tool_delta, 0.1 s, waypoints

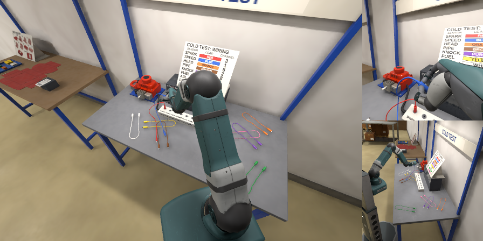R -108 608 737, -58 68 44, 30 -33 90, 1, tips 18 35 106, 18 57 108, 7 45 63. Base. Head -15 49. Camera 856, 0 75 66, 100 0 0

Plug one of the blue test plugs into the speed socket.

R465530571492535534499t502516492i504484489m500500500 B500500500 E497504
